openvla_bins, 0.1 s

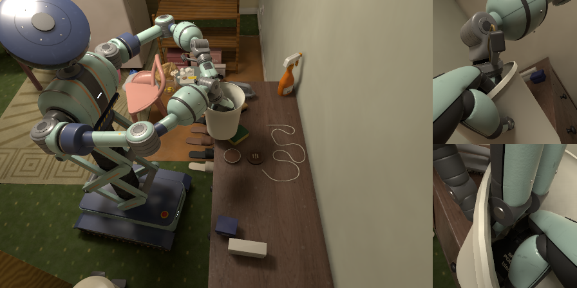R 15 -114 1233, -18 72 67, 84 -24 49, 69, tips 16 6 124, 21 91 126, 4 90 126, -13 85 122. L -24 -209 1205, 17 88 44, -29 -39 88, 0, tips 16 -40 124, 21 -57 124, 5 -50 125, -12 -50 121. Camera 1043, -3 -60 -80

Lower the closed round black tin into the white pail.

128 132 133 128 128 128 143 128 128 128 128 128 128 128 128 128 128 128 128 128 128 128 128 128 128 0 128 128 128 128 128 128 128 128 128 128 128 128
